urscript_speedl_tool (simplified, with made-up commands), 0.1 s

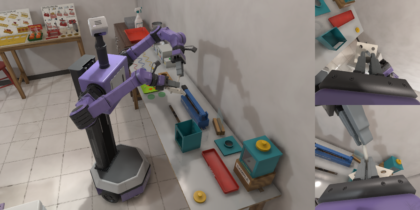R 77 694 1035, 89 40 22, 43 -57 -70, 9. L 99 653 1081, 2 56 -83, -38 -76 -52, 16. Base. Camera 1113, -2 62 78, 100 4 0

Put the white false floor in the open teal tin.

right: speedl(in_tool([-0.009, 0.001, 0.004, -0.06, 0.00, -0.05]), a=5)
right: rq_move(169)
left: speedl(in_tool([0.000, 0.000, 0.000, 0.00, 0.00, 0.00]), a=5)
left: rq_move(254)
set_base([0.000, 0.000, 0.00])
